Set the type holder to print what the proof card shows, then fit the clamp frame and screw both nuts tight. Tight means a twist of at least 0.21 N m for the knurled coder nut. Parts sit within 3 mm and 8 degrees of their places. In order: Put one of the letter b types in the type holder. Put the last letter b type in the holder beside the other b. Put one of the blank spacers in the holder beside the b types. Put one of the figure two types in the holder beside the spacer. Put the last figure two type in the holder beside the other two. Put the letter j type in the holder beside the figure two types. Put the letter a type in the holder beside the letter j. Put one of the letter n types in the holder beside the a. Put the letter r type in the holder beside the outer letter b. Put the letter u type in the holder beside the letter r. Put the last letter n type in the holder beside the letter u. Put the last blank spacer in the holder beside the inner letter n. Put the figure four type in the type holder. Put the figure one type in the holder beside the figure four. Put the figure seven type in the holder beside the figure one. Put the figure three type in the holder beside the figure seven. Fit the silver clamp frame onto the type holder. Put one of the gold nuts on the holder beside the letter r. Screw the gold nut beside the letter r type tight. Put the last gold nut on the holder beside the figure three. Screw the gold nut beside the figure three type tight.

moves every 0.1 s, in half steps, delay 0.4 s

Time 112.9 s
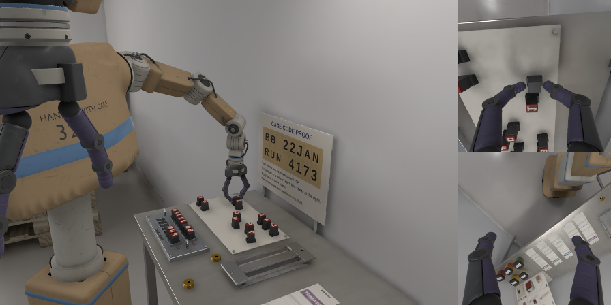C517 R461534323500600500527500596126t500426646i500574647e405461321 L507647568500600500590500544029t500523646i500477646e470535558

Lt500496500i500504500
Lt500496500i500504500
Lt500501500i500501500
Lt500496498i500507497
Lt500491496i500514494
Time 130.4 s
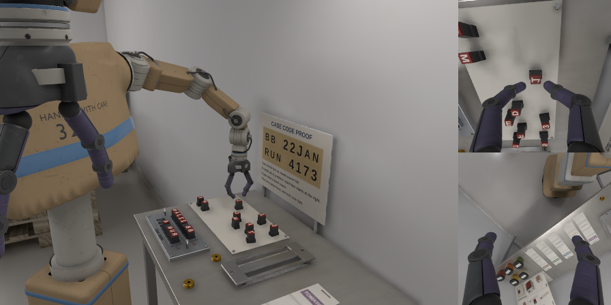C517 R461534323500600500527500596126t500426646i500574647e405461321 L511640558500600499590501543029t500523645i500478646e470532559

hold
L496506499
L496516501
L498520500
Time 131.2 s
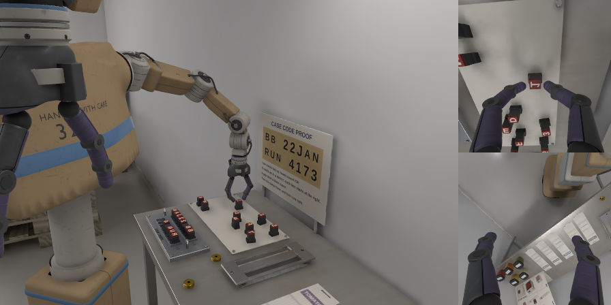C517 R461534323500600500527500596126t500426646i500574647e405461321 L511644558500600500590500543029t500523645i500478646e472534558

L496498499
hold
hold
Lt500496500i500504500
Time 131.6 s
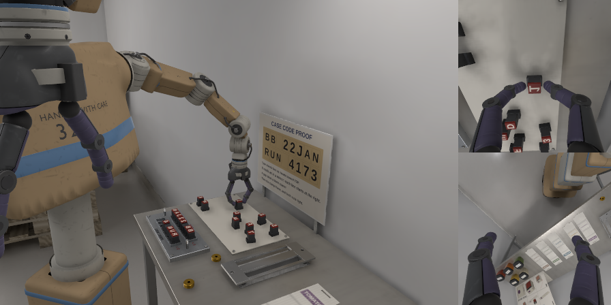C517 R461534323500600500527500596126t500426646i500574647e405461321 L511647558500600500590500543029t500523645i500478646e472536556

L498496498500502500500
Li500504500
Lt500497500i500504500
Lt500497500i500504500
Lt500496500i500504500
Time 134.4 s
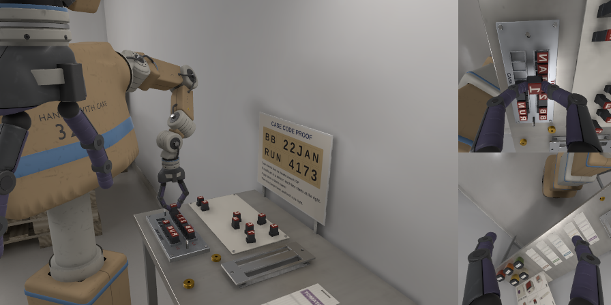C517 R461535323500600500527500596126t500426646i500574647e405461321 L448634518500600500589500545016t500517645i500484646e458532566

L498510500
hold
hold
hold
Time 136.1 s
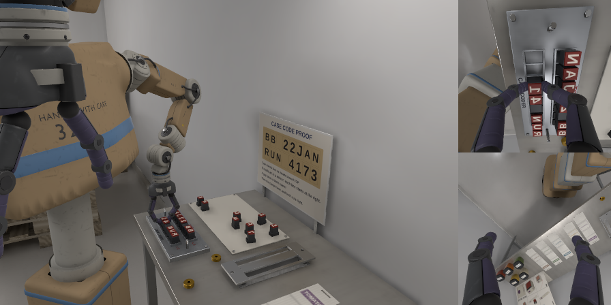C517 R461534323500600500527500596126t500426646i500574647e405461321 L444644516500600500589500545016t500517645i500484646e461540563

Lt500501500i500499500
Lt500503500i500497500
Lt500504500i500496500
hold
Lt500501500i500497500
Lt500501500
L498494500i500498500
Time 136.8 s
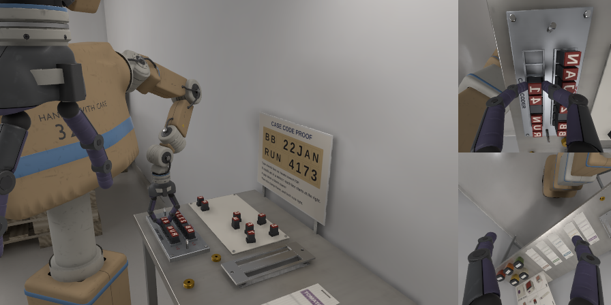C517 R461534323500600500527500596126t500426646i500574647e405461321 L444644516500600500589500545021t500520646i500482646e461540562

L498470500
L506448499
L540458488500504500500i500499500
L582478480500506500500
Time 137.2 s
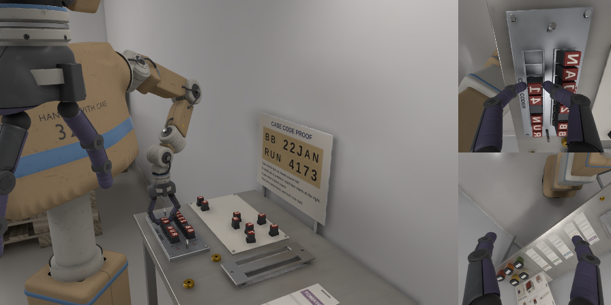C517 R461535323500600500527500596126t500426646i500574647e405461321 L444644516500600500589500545027t500523646i500478646e461540563

L605490475502508502500
L607494475502510502500
L607496473502512500500
L607498473502514500500e553494457
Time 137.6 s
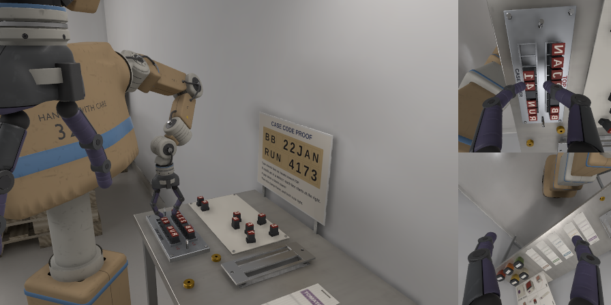C517 R460534323500600500527500596126t500426646i500574647e405461321 L451636514501600499590500543029t500523646i500477646e462536563

L605498473500514500500
L606496471500512500500
L608496471502512500500
L607498473502512498500
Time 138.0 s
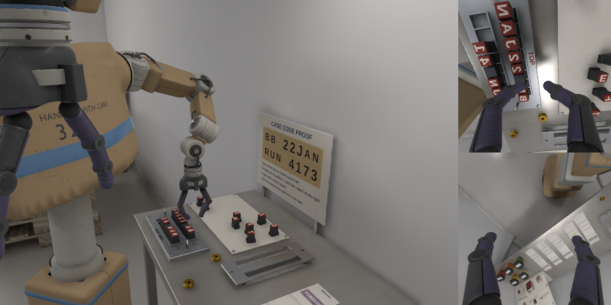C517 R461534323500600500527500596126t500426646i500574647e405461321 L478636508500600500594500535029t500523646i500477647e476535554

L599498474500510498500
L585500477500508498500
L570506482500506498500
L551512488502504498500
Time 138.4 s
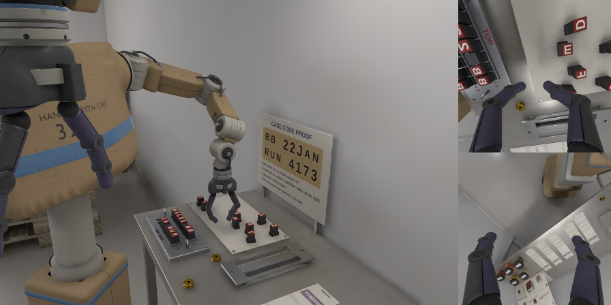C517 R461534323500600500527500596126t500426646i500574647e405461321 L499636503499600500596500527029t500523646i500477647e483535546

L527516493
L507518496500502498500
L500510500
hold
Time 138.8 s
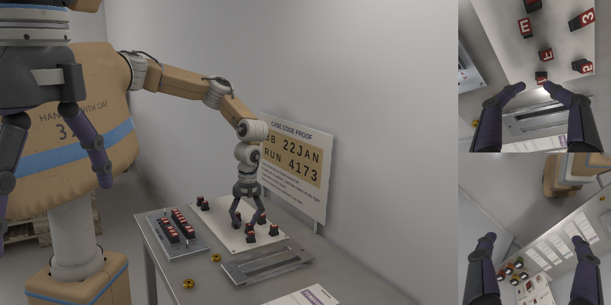C517 R461534323500600500527500596126t500426646i500574647e405461321 L518638499499600500598500521029t500523646i500477647e491537533

hold
hold
L498508502
L498516502
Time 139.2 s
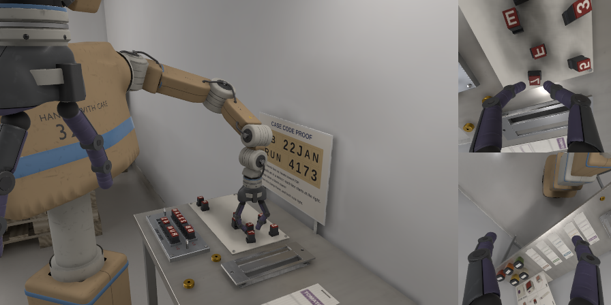C517 R461534323500600500527500596126t500426646i500574647e405461321 L519640498500600500598500520029t500523646i500477647e491538532

L498520500
L498520500
L498516500
L498510500
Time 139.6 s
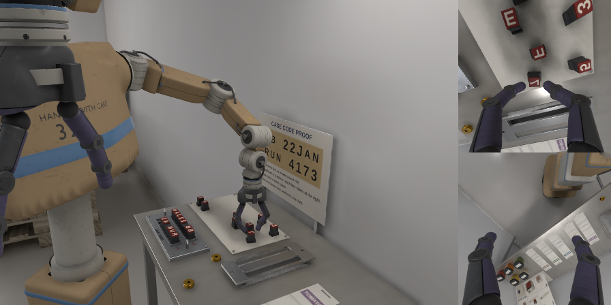C517 R461535323500600500527500596126t500426646i500574647e405461321 L519642498500600500598500520029t500523646i500477647e491539531

hold
hold
hold
hold
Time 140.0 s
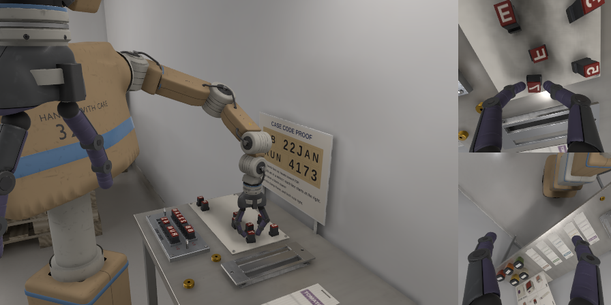C517 R461535323500600500527500596126t500426646i500574647e405461321 L519646498500600500598500520029t500523646i500477647e491541530

Lt500496500i500505500
hold
Lt500496500i500505500
Lt500496500i500505500
Li500505500
Lt500499500i500503499
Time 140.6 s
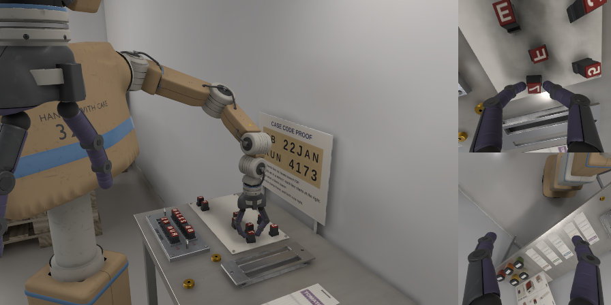C517 R461535323500600500527500596126t500426646i500574647e405461321 L519647498500600500598500520025t500521646i500479647e491542530

Lt500494498i500511496
Lt500489495i500517492
L496494499t500488495i500518492
L496478499t500487495i500519492e506484501
L496460501
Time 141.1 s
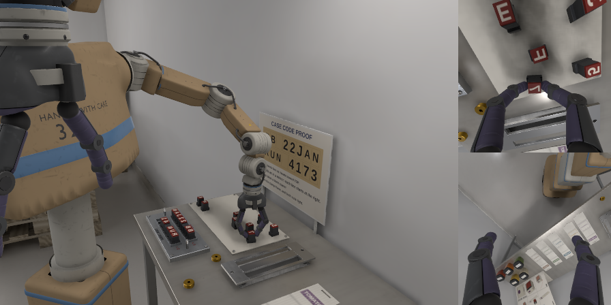C517 R461535323500600500527500596126t500426646i500574647e405461321 L519647498500600500598500520019t500518646i500483647e491542530

L487440505500498500500i500518493
L471430508
L440448518500496502500
L410472528500492502500
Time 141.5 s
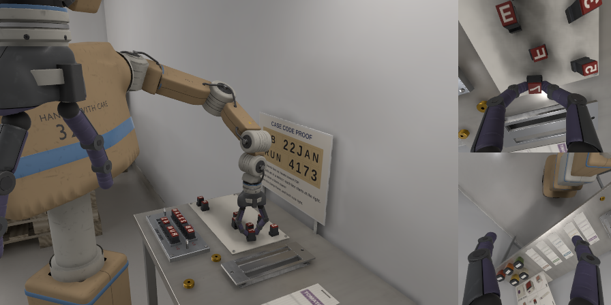C517 R461535323500600500527500596126t500426646i500574647e405461321 L519643498501600500598500520016t500517645i500484646e491539531

L394490533500490502500
L394498533500490502500
L392498533500490502500
L396498531500488500500
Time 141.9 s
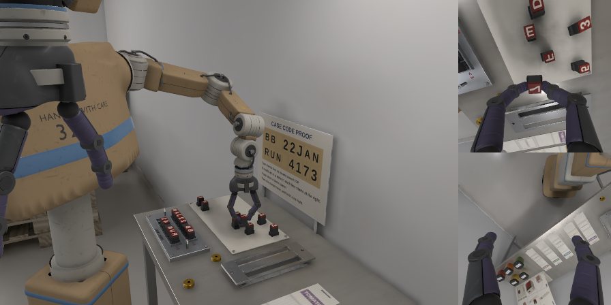C517 R461535323500600500527500596126t500426646i500574647e405461321 L507632502501600500597499524016t500517645i500484646e486533543

L394498531500488502500e461494542
L392498533498488502500
L396498531498488500500
L394498531500488500500
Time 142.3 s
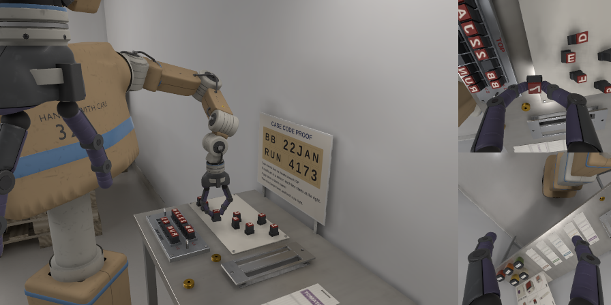C517 R461534323500600500527500596126t500426646i500574647e405461321 L488632508501600501595499531016t500517645i500484646e479533551

L396498531500490502500
L398500530498492502500
L409504526498494500500
L427512522
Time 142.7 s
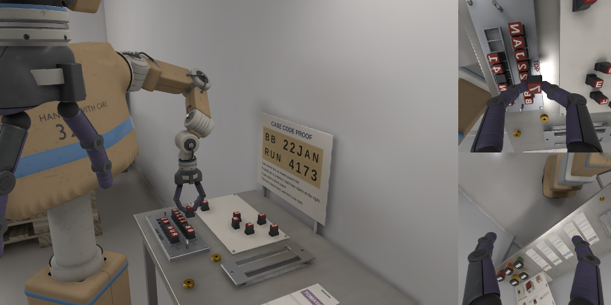C517 R461534323500600500527500596126t500426646i500574647e405461321 L462632515501600500591499540016t500517645i500484646e466532562

L462526514500498500500
L491538504
L504534497
L504522497
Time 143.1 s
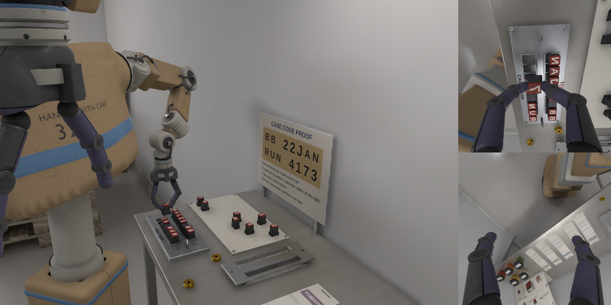C517 R461534323500600500527500596126t500426646i500574647e405461321 L442633521500600500589500545016t500517645i500484646e454530568

hold
hold
L498498500500500498500
hold
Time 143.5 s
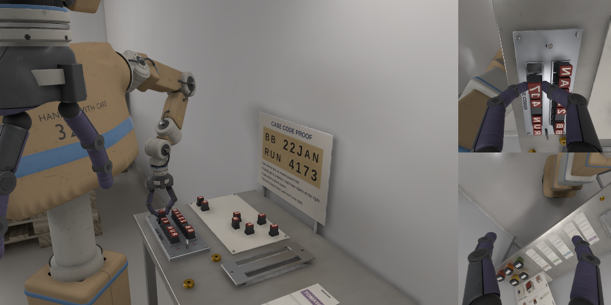C517 R461535323500600500527500596126t500426646i500574647e405461321 L442641521500600501589500545016t500517645i500484646e456535567

hold
hold
L498498498
hold
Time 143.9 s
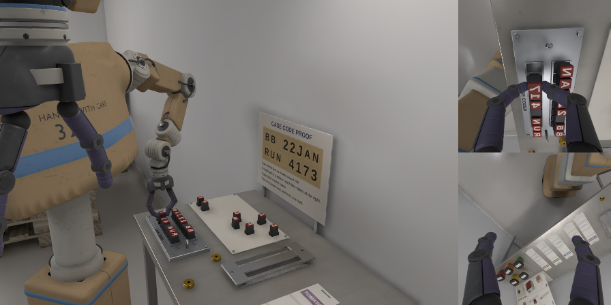C517 R461534323500600500527500596126t500426646i500574647e405461321 L442641521500600500589500545016t500517645i500484646e456535567

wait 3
L498500498500498498500
L498502498
L496504501
L496506501
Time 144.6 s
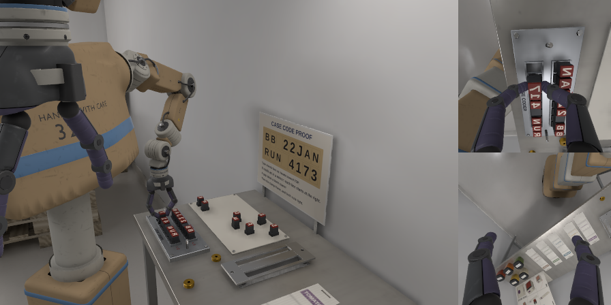C517 R461534323500600500527500596126t500426646i500574647e405461321 L442641521500600500589500545016t500517645i500484646e456535567

L498506500
L498506500
L498508500
L498506498
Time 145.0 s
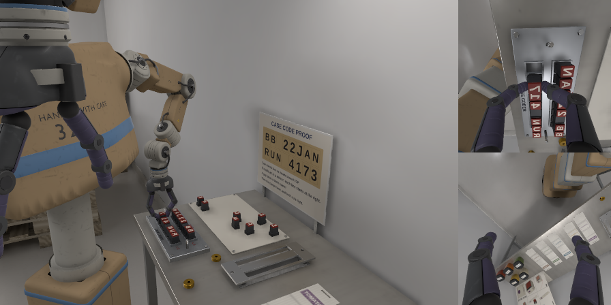C517 R461534323500600500527500596126t500426646i500574647e405461321 L442642521501600500589499546016t500517645i500484646e456536566

hold
hold
Lt500490497i500514495
Lt500497499i500505499
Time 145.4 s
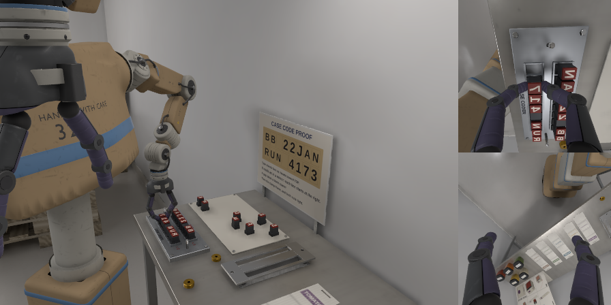C517 R461534323500600500527500596126t500426646i500574647e405461321 L442644521501600500589499546016t500517645i500484646e456537566

Lt500501500i500499500
Lt500503500i500497500
Lt500504500i500496500
hold
Li500497500
Lt500501500
L498492500t500501500i500498500
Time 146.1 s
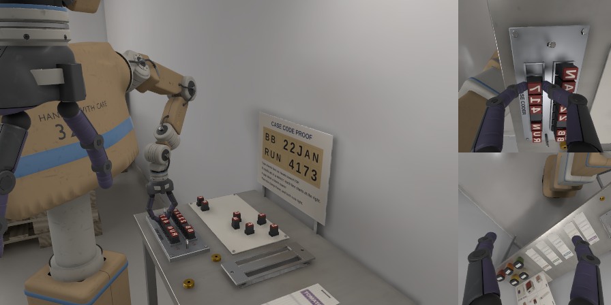C517 R461534323500600500527500596126t500426646i500574647e405461321 L442644521501600500589499546020t500519646i500482647e456537566

L498470500t500501500
L506448501
L543458502500498500500
L585476506
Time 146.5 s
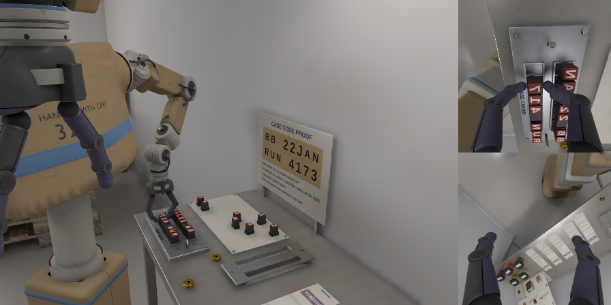C517 R461535323500600500527500596126t500426646i500574647e405461321 L442644521501600500589499546027t500522646i500478647e456537566

L608490511502494502500
L613496513502492502500e537494482
L610498509502494502500e541498480
L611498507502494500500e540502478
